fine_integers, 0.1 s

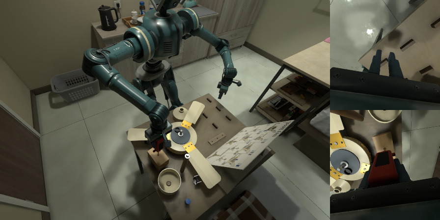R 441 -462 967, 0 -2 -100, -18 -98 1, 42. L 461 171 833, 0 1 -100, 34 -94 -1, 18. Base. Camera 673 -706 1607, -41 49 -77, 74 67 4
44121,-46236,96681,31133,-2883,53,4185,46086,17093,83268,-30862,-5368,-45,1769,0,0,0

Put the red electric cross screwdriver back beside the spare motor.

44204,-46182,94681,31125,-2885,81,3177,46077,17109,83262,-30870,-5377,-62,1769,12,9,2
